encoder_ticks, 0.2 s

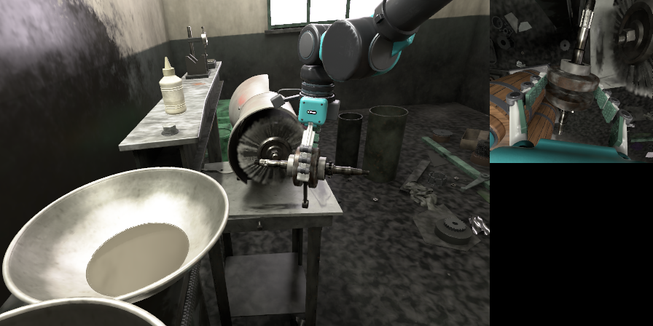R joints 68 13 126 6 89 -46, 433 -516 888, 9 2 -100, -37 -93 -6, 91. Camera 559 63 1206, 2 -89 -46, -100 1 -7
2817,2193,3478,2111,3061,1526,91

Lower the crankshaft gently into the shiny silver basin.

2759,2150,3396,2087,3027,1640,81
